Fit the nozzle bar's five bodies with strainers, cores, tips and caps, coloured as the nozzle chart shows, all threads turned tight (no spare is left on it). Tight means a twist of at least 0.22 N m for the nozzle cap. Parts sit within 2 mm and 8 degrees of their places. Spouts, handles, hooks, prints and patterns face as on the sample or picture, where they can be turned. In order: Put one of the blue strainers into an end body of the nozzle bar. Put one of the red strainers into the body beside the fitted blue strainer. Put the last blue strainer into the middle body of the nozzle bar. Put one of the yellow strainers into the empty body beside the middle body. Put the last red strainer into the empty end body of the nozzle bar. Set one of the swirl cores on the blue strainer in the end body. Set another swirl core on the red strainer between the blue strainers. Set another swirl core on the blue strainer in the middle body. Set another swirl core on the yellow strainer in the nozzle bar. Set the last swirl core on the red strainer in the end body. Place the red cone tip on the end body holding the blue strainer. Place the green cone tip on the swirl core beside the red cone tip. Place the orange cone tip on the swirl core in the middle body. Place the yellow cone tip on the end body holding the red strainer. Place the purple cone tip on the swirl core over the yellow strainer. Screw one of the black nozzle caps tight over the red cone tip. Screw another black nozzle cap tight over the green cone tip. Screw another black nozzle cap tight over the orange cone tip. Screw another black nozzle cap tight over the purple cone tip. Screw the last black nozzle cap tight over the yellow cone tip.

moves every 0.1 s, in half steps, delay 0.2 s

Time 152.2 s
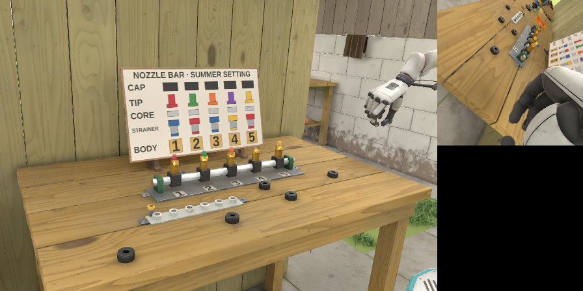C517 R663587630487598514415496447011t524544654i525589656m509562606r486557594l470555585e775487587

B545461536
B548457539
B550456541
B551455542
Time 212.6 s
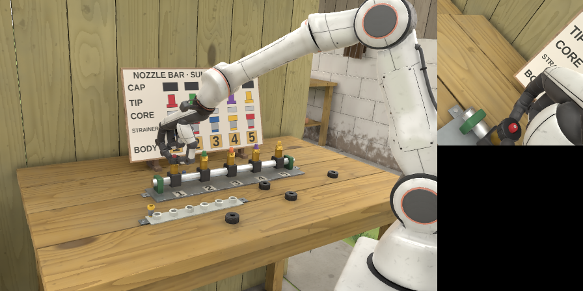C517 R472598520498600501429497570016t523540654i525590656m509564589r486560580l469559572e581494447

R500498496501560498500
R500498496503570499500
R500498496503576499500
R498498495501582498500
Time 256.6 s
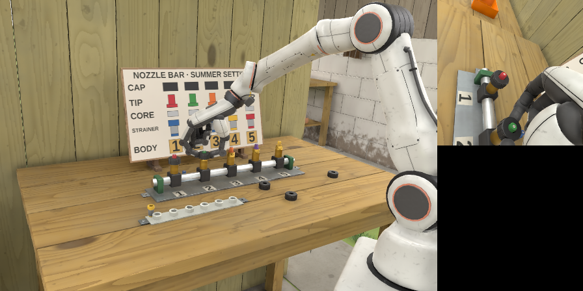C517 R493598533498600499400498509015t523540654i525590656m509562594r486558584l470558576e585497460

R502498494504550500500m500501497r499502498l500501498
R501498494503542499500
R501498494503536499500
R500498496503536499500
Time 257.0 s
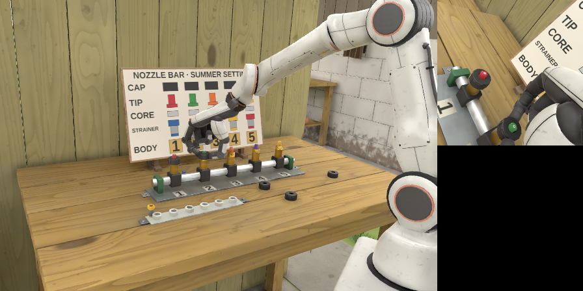C517 R494598533498600501414498550015t522540654i525590656m509563589r486560580l469560573e590492450

R500498496503534499500
R500498496502534501500
R500498496502534501500t504508497m500501500r500501499
R500498496503534499500
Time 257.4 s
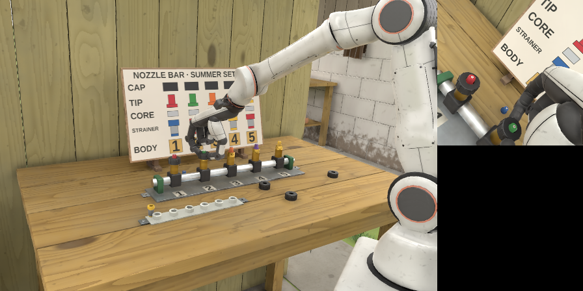C517 R494598533498600501427498568015t522540654i525590656m509563589r485560580l469560572e590491447

R498498495503538499500
R497498497503544499500
R497498497501550498500
R495498496501560498500
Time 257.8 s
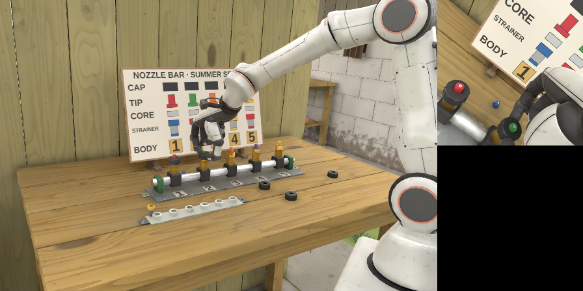C517 R494598532498600502452497588016t523541654i525591656m509564589r486561579l469560572e589491445

R495496496503570499500
R495496496503578499500
R494498498501586498500
R494498498502590496500
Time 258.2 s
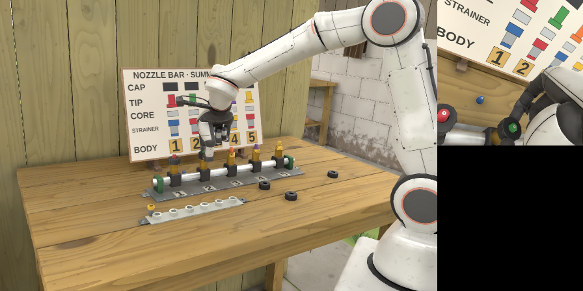C517 R494598532499600502494498600016t523540654i525591656m509564589r486561579l469560572e584493445

R494498498500590496500
R494498498499588497500
R494498499499588497500
R496498500499574497500t502505499i501496499
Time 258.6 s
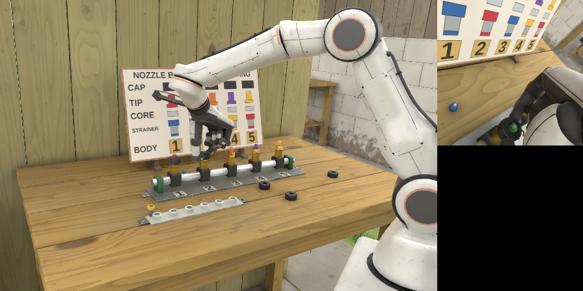C517 R494598531501600502564498577016t523540654i525591656m509564589r486561579l469560572e563504453

R497498501499540497500t500501500i500499500
R499498502498514499500t500499500i500500499
Rt500498500i500500499
Rt500497500i500501500
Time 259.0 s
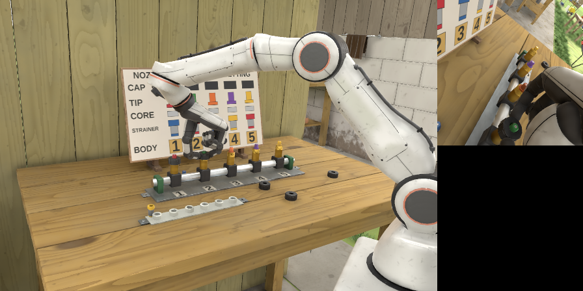C517 R494598531503600501586497551017t523541654i524593657m509564589r486561579l469560572e555512459

R500498500t500497500i500502500
hold
R502498501501486498500
R504498502500454500500i500501499
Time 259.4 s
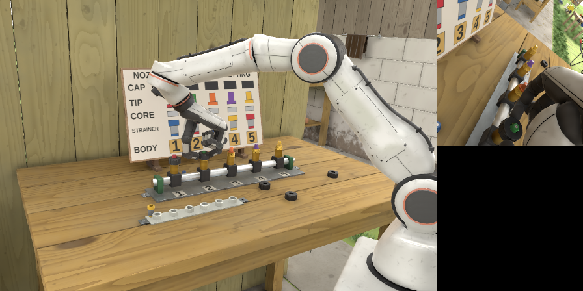C517 R494598531503600501586498550021t523537654i524595656m509564589r486561579l469560572e554513459

R504496502502426501500i500501500m500499502r500499501l500499501
R504496500502414501500m500499508r500500505l501498505
R503496499501410503500t501500500m500497511r501498505l500498504
R502496501501410503500m500498511r501498509l501497508
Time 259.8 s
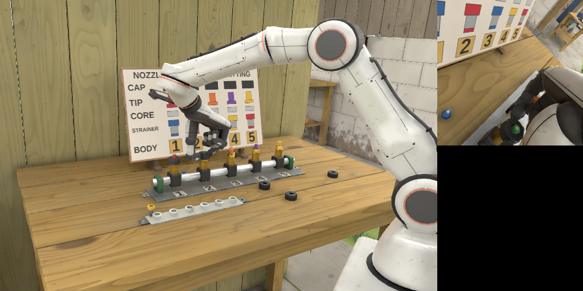C517 R494598532503600502560497580022t523536654i524596656m509564590r486560580l469559573e561506455

R504496502501410503500m500500508r500499506l500500505
R504498502501416503500m500501505r499500505l500501504
R502496501501424503500r499500503l500500502
R503496499500432504500m500500502r500500503l500500502
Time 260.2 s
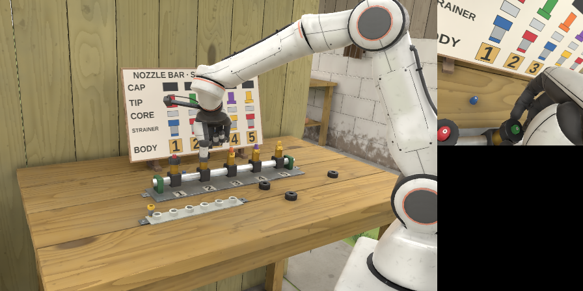C517 R494598532502600502496498600021t524536654i524596656m509562603r486558589l469557581e578495447

R504496502500442504500
R504496502501452503500r500499502l501499502
R504498502499458502500l501499501
R503496503499464502500r500499501l501499501
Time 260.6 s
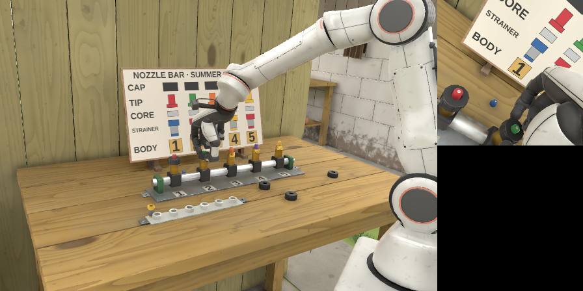C517 R493598532500600503450498587021t524536654i524596656m509562605r486558592l469557583e588491445

R502496501499466502500l501499501
R502498501499466502500
R502498501498468504500
R502498501498468504500
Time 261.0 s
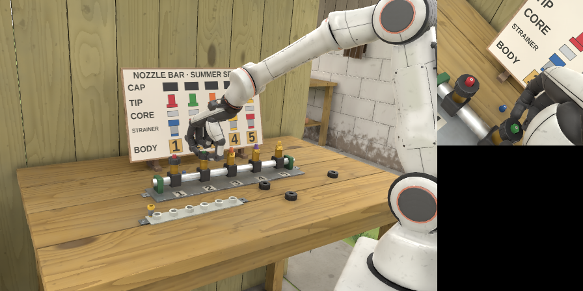C517 R493598532500600503428498569021t524536654i524596656m509562605r486557594l470556584e590491446

R502496501499466502500
R500498500497462501500
R500498500497458501500
R499498502499454502500
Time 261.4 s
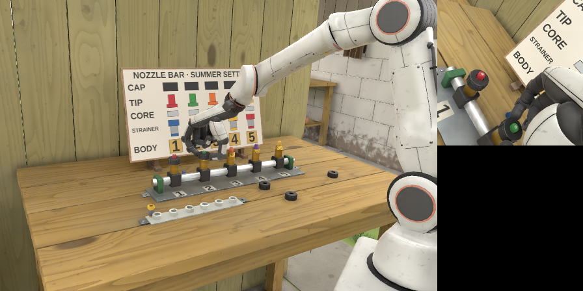C517 R494598532499600503413498548021t524536654i524596656m509562605r486557594l470555585e590492449

R500496500499446502500
R500498500497440501500
R498498499496428500500
R498500499496416500500
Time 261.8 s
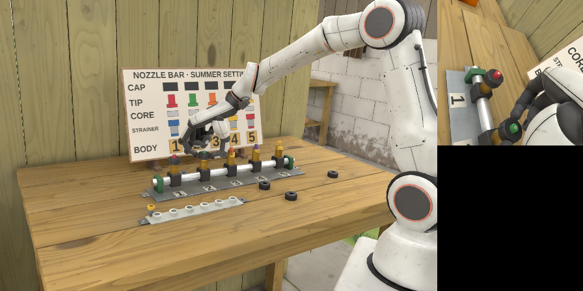C517 R493598532498600502400498507021t524536654i524596656m509562605r486557594l470555585e586495458

R500500500497414501500
R501500498496414500500
R501498498496416498500t500505500i500495500
R501500498496416498500
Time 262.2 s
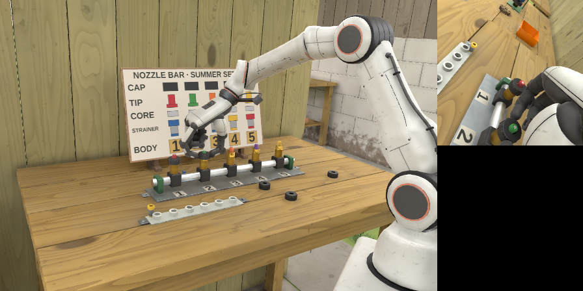C517 R493598532497600500416498445021t524536654i524596656m509562605r486557594l470555585e577506473

R499500497496426498500i500495500
R499500497497456497500t500498500i500499500
R502500496497492497500t500501500i500497499m500500499r500500499l500500499
R503500497497534497500t500504498i501494497m500499495r500500496l500500496
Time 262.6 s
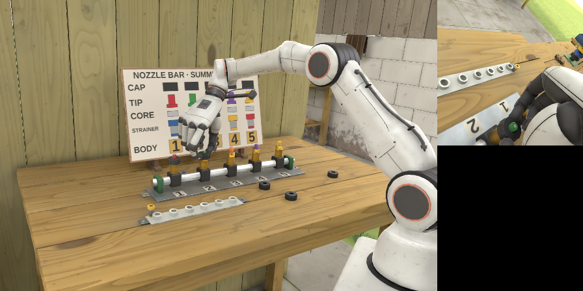C517 R492598532497600499452497412016t524540654i524592657m509562605r486557594l470555585e568518482

R504498500498564499500t501507498i501493497l501501496
R504496500500578500500t501507498m500500495r500500496l501501496
R504496500502584501500t502509498i501493498m500500495r500500496l501501496
R504496500501586503500r500500496
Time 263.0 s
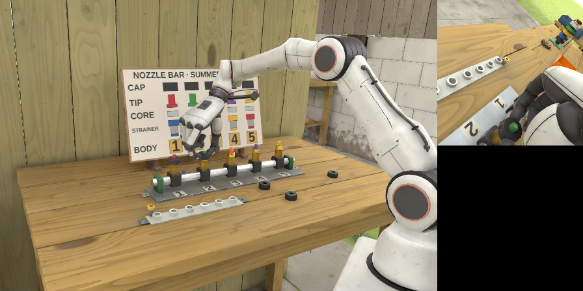C517 R493598532499600498429498430015t523540654i525591656m509561601r486557590l470556581e571514480

R504496500503588503500m500500496r500501496l500501497
R503496497504588502500m500500496r499501496l500501497
R503496497504578502500m500500496r499501496l500501497
R503498497504570502500m500500496r499501496l500501497
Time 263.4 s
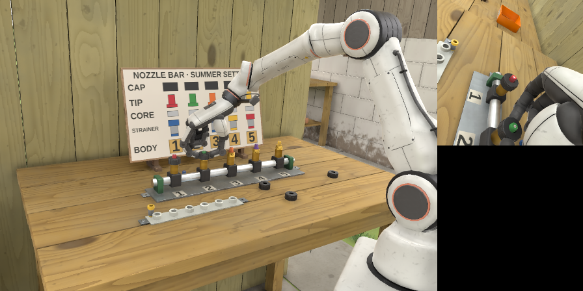C517 R493598533499600499401498488014t524540654i525590656m509561596r486557585l470557577e582500466

R503498497504560502500
R502498494504550502500m500501497r500502498l500501498
R502498496503544499500
R502498496503540499500t502508497m500502498r500502498l500501499
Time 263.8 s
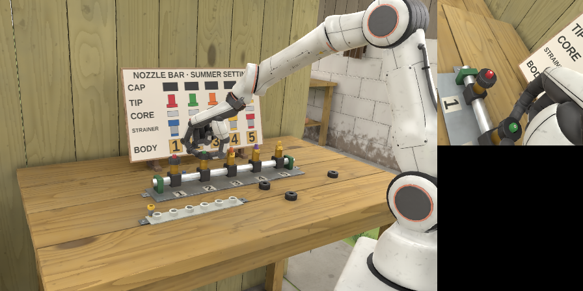C517 R494598533498600500407498537014t523540654i525590656m509561591r486558581l469558574e588493453

R502498496503536499500
R501498498503534499500
R501498498503534499500
R499496497502532501500
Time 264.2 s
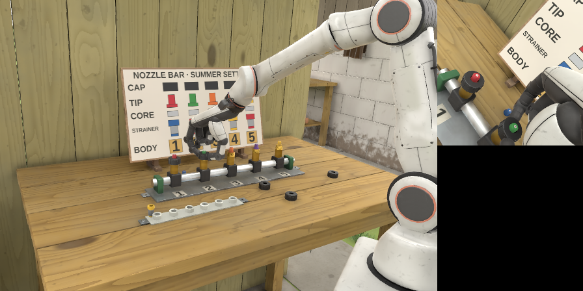C517 R494598533498600501424498565015t523541654i525590656m509564589r486560579l469560572e590491447

R499498497502532501500
R499498497503534499500
R499498497501540498500
R499498497501546498500
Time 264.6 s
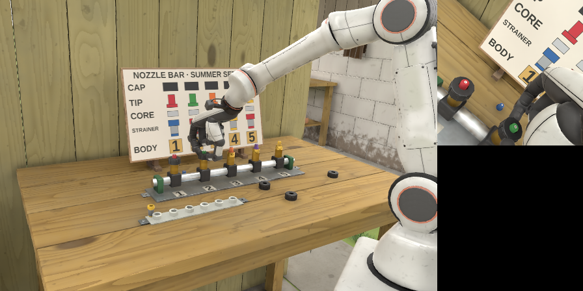C517 R494598532498600502442497581015t523540654i525590656m509564589r486560579l469560572e589491445

R499498497501556498500
R499496497503564499500
R499498497503572499500
R497498497501582498500
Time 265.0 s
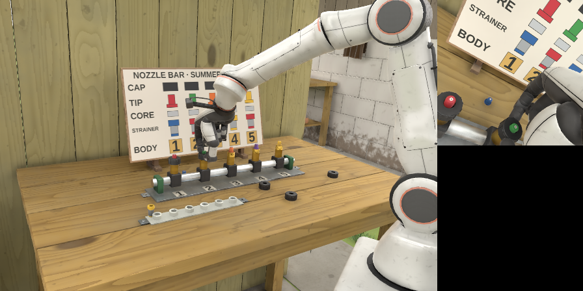C517 R494598532499600502473498596015t523541654i525590656m509564589r486560579l469560572e586492445

R497498497499588497500
R497498497500590496500
R496498498500590496500
R496498498499588497500
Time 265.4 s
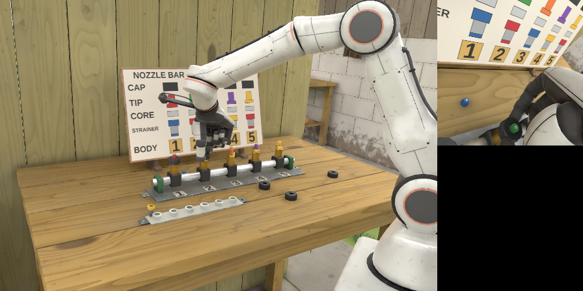C517 R494598532500600502542498591015t523540654i525590656m509564589r486560579l469560572e570499450

R496498498499586497500t503507498i501494498r500501500
R498498499499558497500t501503499i500497499
R498498499498526499500t500499500i500500499r500499500
Rt500498500i500501500r500499500
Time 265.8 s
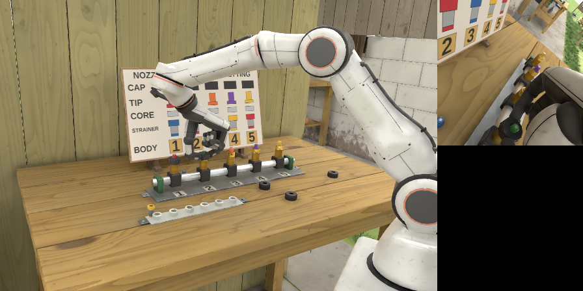C517 R494598531503600502585497553015t523541654i524591657m509564589r486561580l469560572e555512458

Rt500497500
Rt500497500i500501500
Rt500497500i500502499
Ri500502499
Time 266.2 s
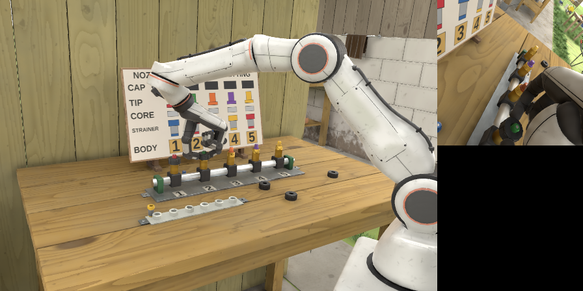C517 R494598531503600501586497550019t523539654i524593657m509564589r486560580l469560572e554513459

hold
R503498499
R504498500m500499507r500499502l500500503
Ri500501500m500497510r500498509l501497507
Rt501500500m500497511r500499507l502495506
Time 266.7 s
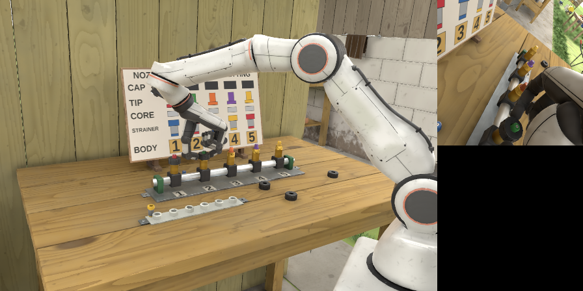C517 R494598531503600501586497550022t523536654i524595656m509564589r486560580l469560572e554513459

Rm500500509r500499505l501497507
Rm500501506r500500503l500501504
R503496499500488500500m500501504l500501504
R502496501500454500500r500500503
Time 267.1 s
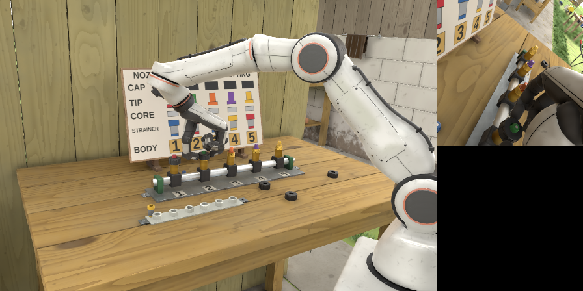C517 R494598531503600501586497550021t523536654i524596656m509561602r486558588l470555580e554513459

R504496502500426500500r500500503
R504498500502414501500r500500503l501499501
R502498501501410503500m500500501r500500503l501499501
R502496501501410503500r500499502
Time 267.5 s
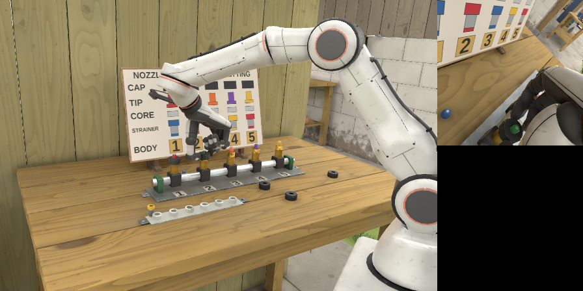C517 R494598532503600502553497585022t524536654i524596656m509562605r486558592l470556584e565502452

R504496502501410503500
R502498501501416503500
R502498501501424503500
R503496499501430503500
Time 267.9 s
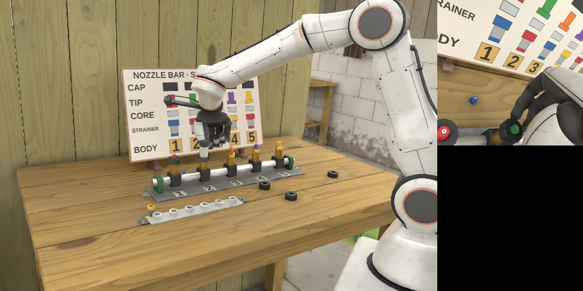C517 R494598532502600502497498600022t524536654i524596656m509561606r486557594l470555584e578495447

R504496502500440504500
R504496502500452504500
R504498502499460502500
R503496503499464502500
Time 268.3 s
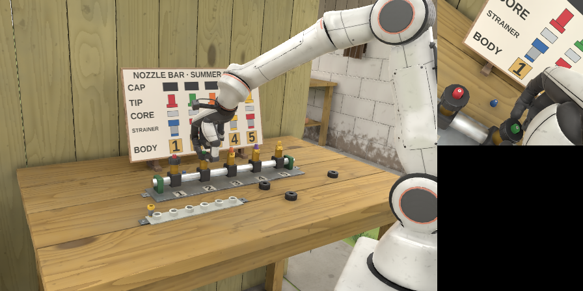C517 R494598532500600503450498586022t524536654i524596656m509561606r486557594l470555584e588491445

R501498503499466502500
R502498501499468502500
R502498501499468502500
R502498501499466502500
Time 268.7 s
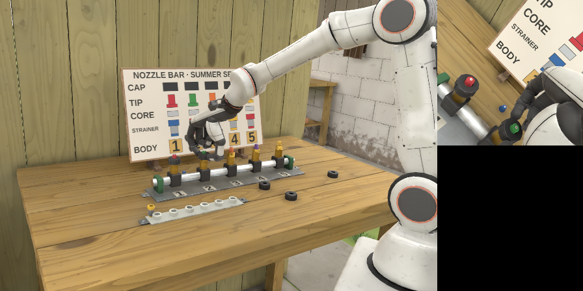C517 R493598532499600503428498569022t524536654i524596656m509561606r486557594l470555584e590491446

R502498501499466502500
R500498500497464501500
R500498500497458501500
R500498500497452501500
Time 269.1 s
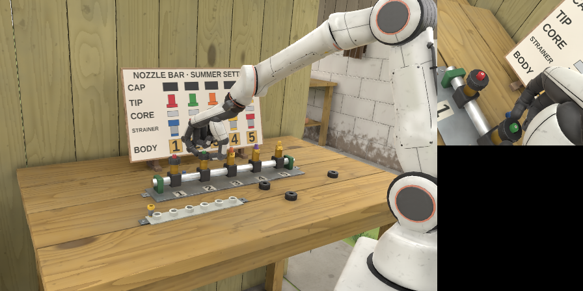C517 R494598532499600503411498546022t524536654i524596656m509561606r486557594l470555584e590492450

R500498500497448501500
R500500500497442501500
R500500500497430501500
R498498499497418501500
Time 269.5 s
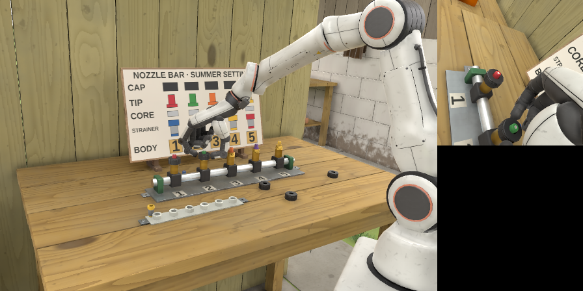C517 R493598532498600502400498507022t524536654i524596656m509561606r486557594l470555584e586495458

R500500500497414501500
R501500498496414500500
R501500498496414498500t501505500i500496500
R501500498497418497500
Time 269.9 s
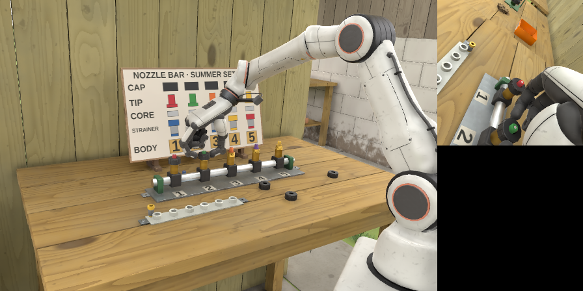C517 R493598532497600501416498446022t524536654i524596656m509561606r486557594l470555584e577505473

R500500496497424497500i500496500
R499500497495452496500t500498500i500499500
R501500498495488496500t499500499i500498499m500500499r499500499
R503500499497530497500t500504498i501495498m500500496r500500496l500501497
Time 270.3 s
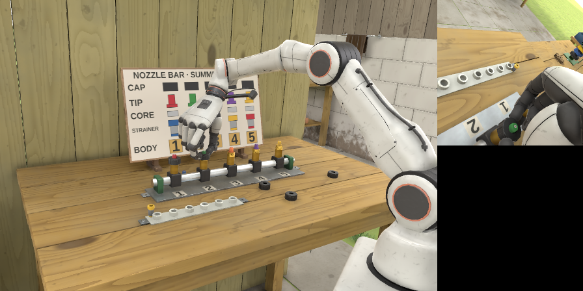C517 R492598532497600499452498412016t525540654i524593656m509561606r486557594l470555584e569517482

R504500500499562497500t500507498i501493497m500499495l501500496
R504498500500578500500i501494498m500500495r500500496l501501496
R504496500501584503500t501508498i501493498m500500495r500500496l501501496
R505496498501586503500m500500495r500500496
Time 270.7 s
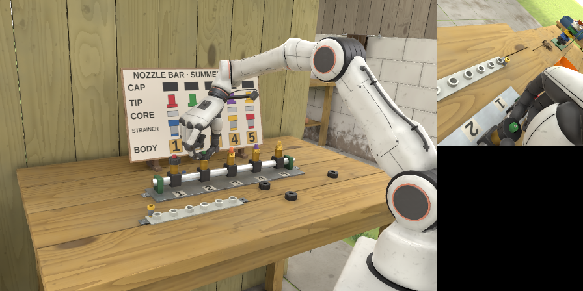C517 R493598532499600498424498435014t523540653i525591655m509561601r486557590l470556581e574510477

R505498498504588502500t502508498m500500496r500501496l500501497
R505498498504588502500m500500496r500501496l500501497
R504498495504580502500m500500496r499501496l500501497
R504498495504570502500m500500496r499501496l500501497
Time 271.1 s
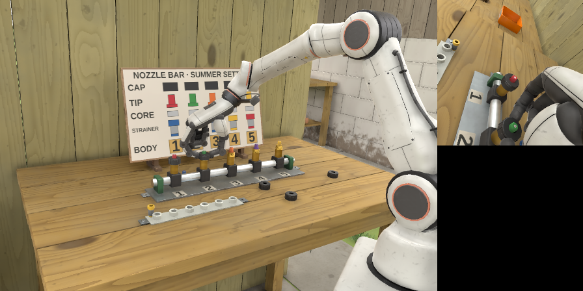C517 R493598533499600499401498487014t523541654i525591655m509561596r486557586l470557577e582500466

R504498495504560502500
R503498497502550501500m500501497r500502498l500501498
R502498496503544499500
R502498496503540499500
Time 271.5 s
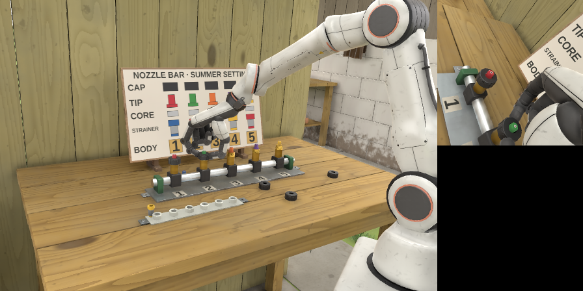C517 R494598533498600500407498536014t523541654i525591656m509561591r486558581l469558574e588493453

R502498496504536500500m500502499r499502498
R502498496503534499500
R502498496503534499500
R501498498503532499500
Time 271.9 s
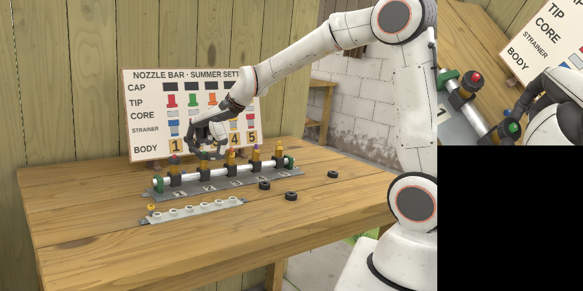C517 R494598533498600502421497561015t524541654i525591656m509563589r486560580l469559573e590492448

R499498497502534501500
R499500497500536500500
R499498497501540498500
R499498497501544498500
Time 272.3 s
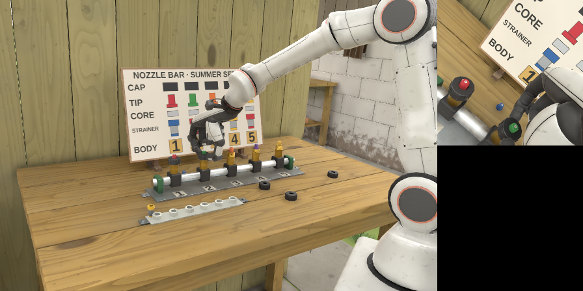C517 R494598532498600502442497581015t523541654i525591656m509564589r485561579l469559573e590491445

R499500497501554498500
R499498497503564499500
R499498497503574497500
R499498497502584496500
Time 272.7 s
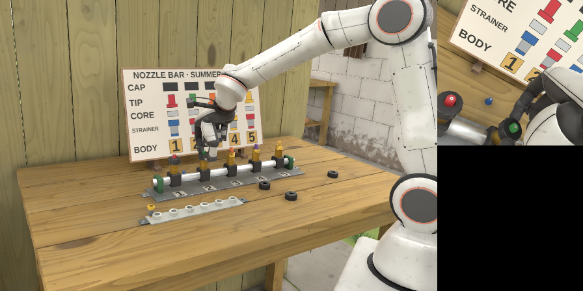C517 R494598532499600501472498596015t523541654i525591656m509564589r485561579l469559573e587492445

R499498497501588498500
R497498497501590498500
R496498498499590497500
R498498499499588497500
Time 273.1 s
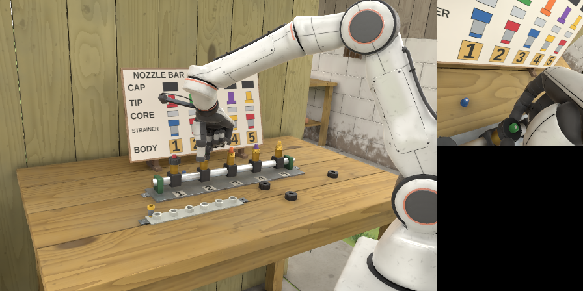C517 R494598531500600503534498594015t523541654i525591656m509564589r485561579l469559573e574497448

R498500499499584497500t502506498i501494498
R498500499499558497500t501503499i500497499
R500498500499526497500t500499500i500501500
R500498500
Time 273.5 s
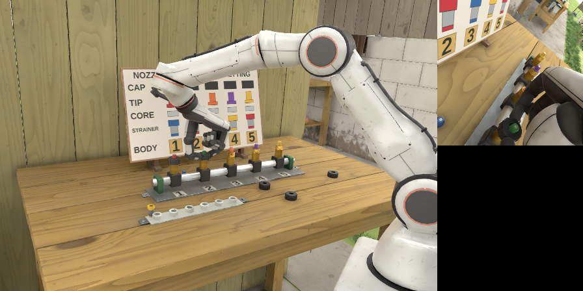C517 R494598531502600502585497553016t523541654i524592656m509564589r485561579l469559573e555511458

Rt500498500i500501500
Rt500497500i500502500
Rt500497500
Ri500502499
